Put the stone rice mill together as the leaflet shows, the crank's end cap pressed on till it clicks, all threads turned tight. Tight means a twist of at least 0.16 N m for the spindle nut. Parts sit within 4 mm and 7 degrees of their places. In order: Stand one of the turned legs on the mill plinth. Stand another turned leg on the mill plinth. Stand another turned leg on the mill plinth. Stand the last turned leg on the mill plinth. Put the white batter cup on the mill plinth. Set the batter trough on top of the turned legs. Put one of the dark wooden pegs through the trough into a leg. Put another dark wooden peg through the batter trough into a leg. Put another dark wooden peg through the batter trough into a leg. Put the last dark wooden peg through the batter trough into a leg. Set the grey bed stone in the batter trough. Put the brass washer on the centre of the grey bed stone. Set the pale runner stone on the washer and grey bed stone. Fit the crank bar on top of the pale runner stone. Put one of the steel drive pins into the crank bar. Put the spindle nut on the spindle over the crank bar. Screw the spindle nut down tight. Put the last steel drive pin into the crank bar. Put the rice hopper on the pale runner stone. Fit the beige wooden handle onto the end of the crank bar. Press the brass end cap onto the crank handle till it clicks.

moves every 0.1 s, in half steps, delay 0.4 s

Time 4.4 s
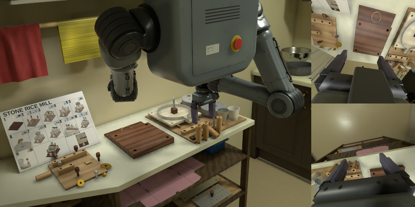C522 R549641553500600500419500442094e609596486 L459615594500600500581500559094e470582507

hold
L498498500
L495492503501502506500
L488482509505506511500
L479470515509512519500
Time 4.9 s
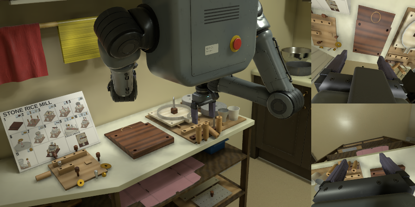C522 R549641553500600500419500442094e609596486 L459615594500600500581500559094e470582507

L474458521510516524500
L471448523512518532500
L471440525513522538500
L473434527514528542500
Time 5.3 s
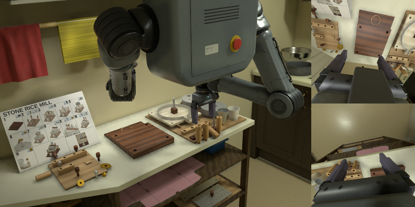C522 R549641553500600500419500442094e609596486 L457612596494600503583504556094e468582508

L477428526513532548500e453482501
L480428521512534553500e448478498
L488432517511538555500e439472496
L496440511508542558500e435468493
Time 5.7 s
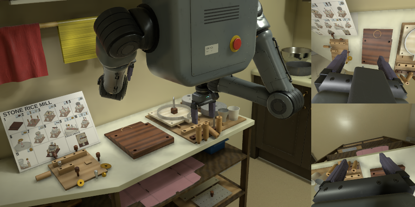C522 R549641553500600500419500442094e609596486 L450600601469594515588522543094e461579508

L500452510509544557500e428462490
L505470521518544543500
L509492531525546517500
L514512523522546499500e422454467
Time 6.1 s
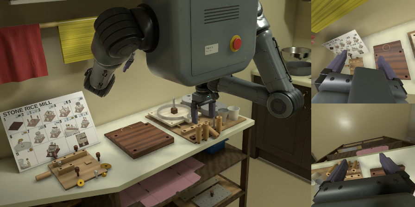C522 R549641553500600500419500442094e609596486 L447584606441572536581555522094e448574508

L515532505514544489500e426450464
L512552483502540481500e429448459
L506572457490536476500e433448452
L498584433479530470500e439448449
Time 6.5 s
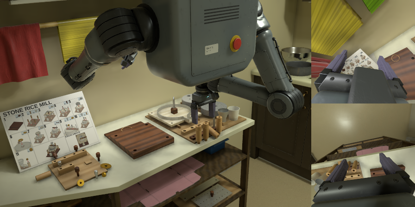C522 R549641553500600500419500442094e609596486 L449580610442549565569573506094e431564504

L490592408469522466500e444446445
L481592387463512466500e449448442
L475588370457504465500e458452442
L473580358453496466500e462452443
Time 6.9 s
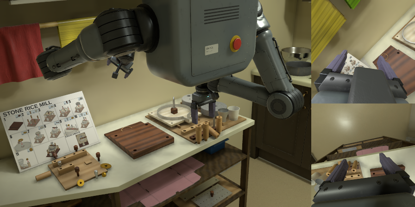C522 R549641553500600500419500442094e609596486 L451593604470556577577562484094e415552495

L470570347451488466500e468452444
L459556337450478471500e471454439
L448540342452466479500e476458442
L444524361460460487500e484466448
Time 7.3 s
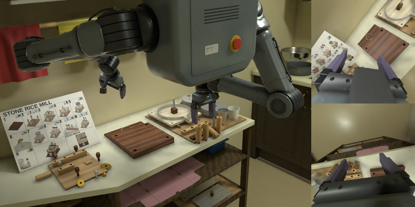C522 R549641553500600500419500442094e609596486 L446613577493581558587533465094e404541482

L447514381465460492500e487468456
L455506398470462497500e491476463
L466502416477468499500e495482470
L476502434481474498500e496486474
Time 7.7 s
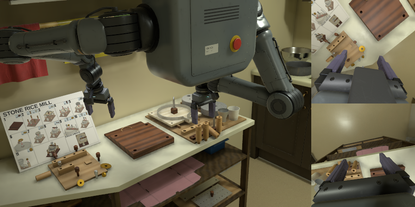C522 R549641553500600500419500442094e609596486 L436624542501597526597505477094e397531468

L483498453487480499500e498490482
L491498469492488500500e499494488
L496500484496494499500e499496494
Le500496502
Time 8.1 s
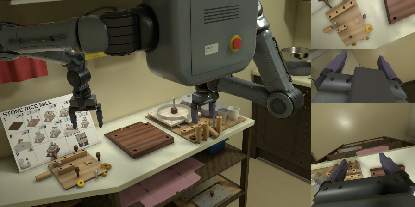C522 R549641553500600500419500442094e609596486 L427626519500600506600500504094e395526458

hold
hold
hold
hold
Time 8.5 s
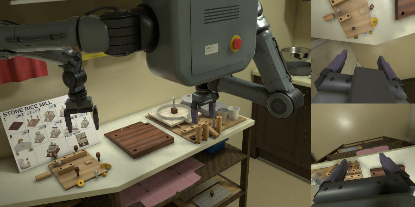C522 R549641553500600500419500442094e609596486 L425626513500600500599500512094e394524455

R494500501502496501500
R483498506503490503500
R469496509505482503500
R454494513509474504500
R444492515512466507500
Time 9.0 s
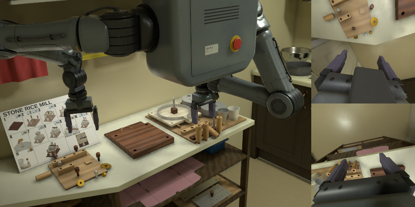C522 R549641553500600500419500441094e609596486 L425626514500600500599500512094e394524455

R433490514512460509500e496516544
R423488512516454508500e497518558
R416486512520446508500e493518565
R411484505522438507500e490516570
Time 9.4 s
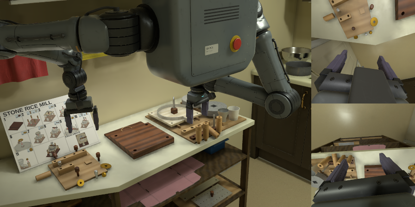C522 R541640556496600506430501429094e609598491 L425626514500600500599500512094e394524455

R411484498524434505500e489514575
R412488494528428504500e489510583
R417492489529424501500e490504587
R428498482530420497500e489498591
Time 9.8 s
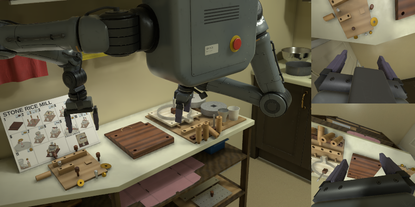C522 R523637558486598516461509408094e608602503 L425626514500600500599500512094e394524455

R441506477531418493500e490492595
R458518477532416488500e492484596
R475530481533416482500
R494540491532418478500
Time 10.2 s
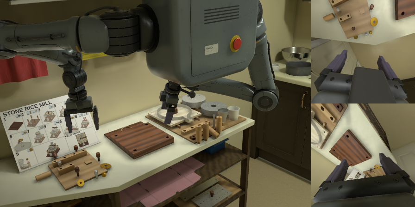C522 R505634556474593526516530406094e605604523 L425626514500600500599500512094e394524455

R506538507527428483500
R508524525519446493500e507444599
R509512539508462500500e506436595
R517508547500472500500e510432584
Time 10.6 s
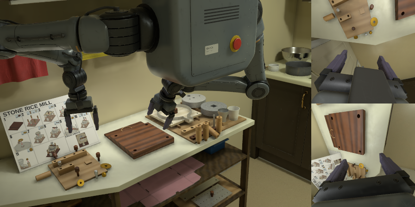C522 R497639552467589530570545445094e603600546 L425626514500600500599500512094e394524455

R532508550497478497500e516428574
R550506554496484491500e518424566
R563506557493488487500e520420559
R572502559490492484500e524420548
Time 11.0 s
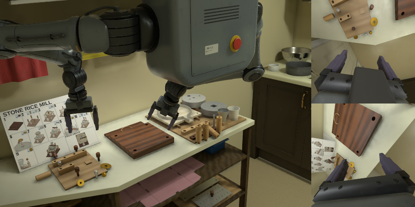C522 R499644559460587527587546481094e603588568 L425626514500600500599500512094e394524455

R582498559489498480500e523424538
R586494558489504480500e525426529
R587490553489508480500e528432522
R587484547487512480500e526438514
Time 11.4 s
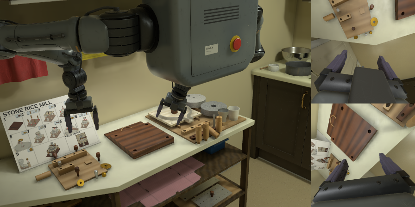C522 R511646571464591520592539490094e608571583 L425626514500600500599500512094e394524455

R584482542487514480500e527446508
R580480534490514482500e525452502
R572480528490516484500e525456500
R565480522490516486500e524462498
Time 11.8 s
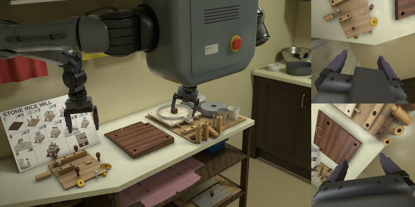C522 R530644583478597513596523484094e614555589 L425626514500600500599500512094e394524455

R555482516491514488500e522470497
R547484509491512490500e518476496
R537486508494510493500e513482495
R526490506497508495500e510484498
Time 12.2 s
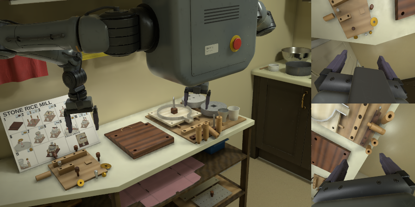C522 R547639591492600506595509471094e620543590 L425626514500600500599500512094e394524455

R517494502497506497500e503494497
Re501500498
R502500500
hold
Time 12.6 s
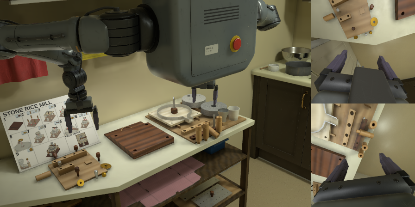C522 R557636593499600501593502462094e624538589 L425626514500600500599500512094e394524455

hold
R500526500500500500460
R500554500500500500460
R500578500500500500460
R498590500500498500500
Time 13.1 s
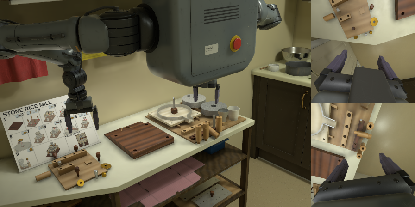C522 R558635593500600500592500460094e625537588 L425626514500600500599500512094e394524455

R500578500500498500468
R502556500
R500528502
hold
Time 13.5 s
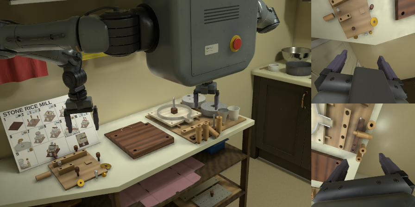C522 R558646593500600500592500460084e623541589 L425626514500600500599500512094e394524455

hold
hold
R500500500
hold
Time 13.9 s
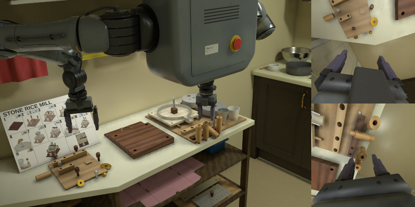C522 R558659593500600500592500461052e619547590 L425626514500600500599500512094e394524455

hold
R500522498
R498546499500502500500e481518505
R498558499
R499558502
R500548500
